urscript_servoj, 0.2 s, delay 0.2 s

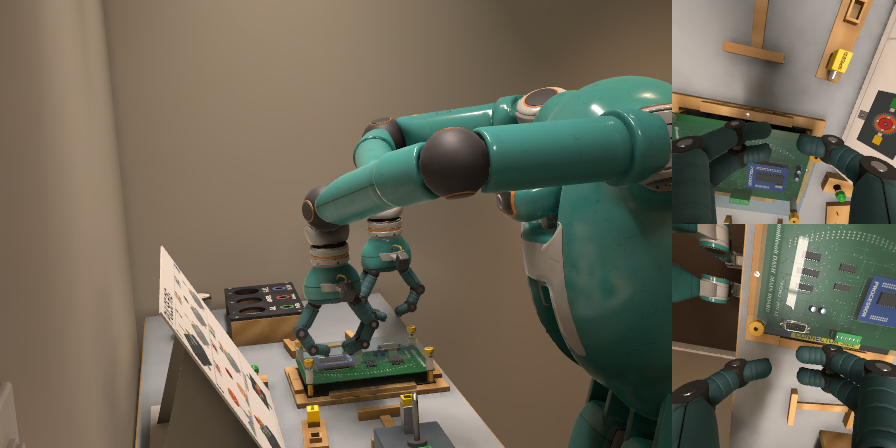R joints 79 54 -75 120 -100 83 -111, 367 -123 82, 0 0 -100, 97 24 0, 22, tips 0 -20 129, 12 19 130, -12 19 130. L joints 96 37 -91 85 -85 73 74, 486 52 83, -1 0 -100, 99 14 -1, 22, tips 0 20 129, 12 -19 131, -12 -19 130. Torso joints 481. Base. Camera 707 1694 600, -14 -97 -18, -99 15 -7
servoj([1.3861, 0.9371, -1.3139, 2.0907, -1.7411, 1.4527, -1.9389]) # right
rq_move(211) # right
set_thumb([0.000, -0.020, 0.129]) # right
set_index([0.012, 0.019, 0.130]) # right
set_middle([-0.012, 0.019, 0.130]) # right
servoj([1.6822, 0.6393, -1.5860, 1.4761, -1.4750, 1.2703, 1.2969]) # left
rq_move(210) # left
set_thumb([0.000, 0.020, 0.129]) # left
set_index([0.012, -0.019, 0.131]) # left
set_middle([-0.012, -0.019, 0.130]) # left
set_torso([0.481])
set_base([0.000, 0.000, 0.0000])

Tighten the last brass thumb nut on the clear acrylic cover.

servoj([1.4325, 0.8891, -1.3960, 2.1554, -1.7617, 1.4143, -2.6385]) # right
set_middle([-0.012, 0.020, 0.130]) # right
servoj([1.7163, 0.5346, -1.6196, 1.2789, -1.4151, 1.2681, 2.0727]) # left
set_thumb([0.000, 0.021, 0.130]) # left
set_middle([-0.012, -0.019, 0.131]) # left
